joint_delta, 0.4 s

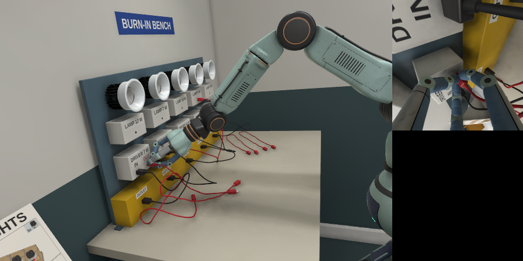R joints -9 35 93 -42 -22 -103, 704 179 961, 78 39 -49, -62 51 -60, 3, tips 0 -4 142, 12 4 146, -12 4 146. Torso joints 229. Base. Camera 180 926 1298, 41 -87 -27, -91 -39 -13

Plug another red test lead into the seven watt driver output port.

R498494513518494482497t500503498i493496496m507496496 B500500500
